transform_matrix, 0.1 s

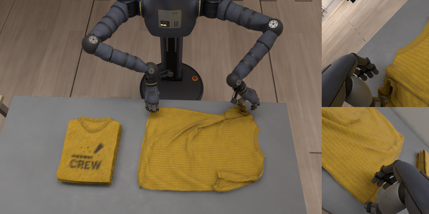R 509 -65 848, 0 0 -100, 100 9 0, 40, tips 15 19 124, 21 74 125, 4 75 125, -12 75 121, -28 77 109. L 515 422 875, 0 0 -100, -20 -98 0, 49, tips 15 -15 125, 21 -79 126, 4 -79 125, -13 -80 121, -28 -81 109. Base. Camera 1239 54 2179, -48 -6 -88, -5 100 -4
right matrix: -0.092 0.996 0.003 0.509 0.996 0.092 -0.001 -0.065 -0.002 0.003 -1.000 0.848; gripper: 0.040; thumb: 0.015 0.019 0.124; index: 0.021 0.074 0.125; middle: 0.004 0.075 0.125; ring: -0.012 0.075 0.121; little: -0.028 0.077 0.109
left matrix: 0.980 -0.201 0.000 0.515 -0.201 -0.980 0.000 0.422 0.000 0.000 -1.000 0.875; gripper: 0.049; thumb: 0.015 -0.015 0.125; index: 0.021 -0.079 0.126; middle: 0.004 -0.079 0.125; ring: -0.013 -0.080 0.121; little: -0.028 -0.081 0.109
base: 0.000 0.000 0.000

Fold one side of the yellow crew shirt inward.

right matrix: -0.091 0.996 0.002 0.509 0.996 0.091 -0.001 -0.064 -0.001 0.002 -1.000 0.836; index: 0.022 0.074 0.125; middle: 0.004 0.075 0.126; ring: -0.013 0.075 0.121; little: -0.028 0.078 0.109
left matrix: 0.979 -0.202 0.000 0.515 -0.202 -0.979 0.000 0.422 0.000 0.000 -1.000 0.857; index: 0.021 -0.078 0.126
